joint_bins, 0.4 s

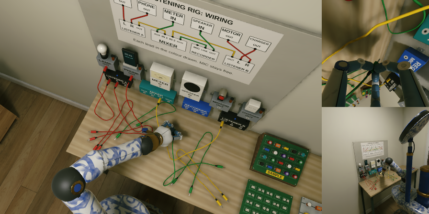R joints -66 38 -70 127 90 9 -46, 565 -25 88, 62 -31 -72, 64 -34 69, 6, tips 0 -14 132, 6 3 129, -11 6 133. Torso joints 461. Base. Camera 199 -92 1282, 35 13 -93, 38 -92 1

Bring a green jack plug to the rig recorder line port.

173 140 130 112 208 179 109 0 128 128 128 128 128 128 128 128 128 128 128 128 128
